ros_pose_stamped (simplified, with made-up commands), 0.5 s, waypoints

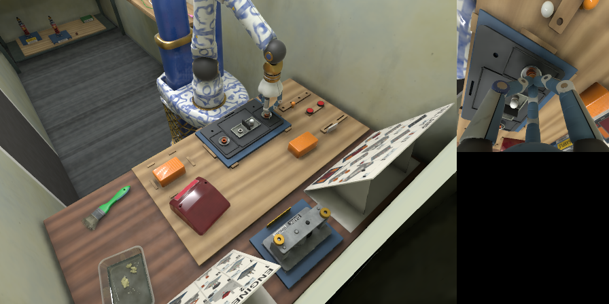R 350 88 841, 0 1 -100, 100 -1 0, 1, tips 0 -8 146, 8 5 145, -7 5 146. Base. Camera 878 -520 1574, -49 37 -79, 63 78 -2
pose: {position: {x: 0.3497, y: 0.0876, z: 0.8414}, orientation: {x: -0.710, y: -0.704, z: -0.003, w: 0.002}}
gripper: {position: 0.0008}
thumb: {thumb_x: 0.0000, thumb_y: -0.0076, thumb_z: 0.1456}
index: {index_x: 0.0075, index_y: 0.0045, index_z: 0.1447}
middle: {middle_x: -0.0075, middle_y: 0.0048, middle_z: 0.1458}
base: {forward: 0.0000, left: 0.0000, turn_left: 0.000}

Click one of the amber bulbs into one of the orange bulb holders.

pose: {position: {x: 0.3493, y: 0.0885, z: 0.8528}, orientation: {x: -0.710, y: -0.704, z: -0.003, w: 0.002}}
gripper: {position: 0.0000}
thumb: {thumb_x: 0.0000, thumb_y: -0.0083, thumb_z: 0.1450}
index: {index_x: 0.0077, index_y: 0.0048, index_z: 0.1441}
middle: {middle_x: -0.0059, middle_y: 0.0030, middle_z: 0.1441}
base: {forward: 0.0000, left: 0.0002, turn_left: 0.000}
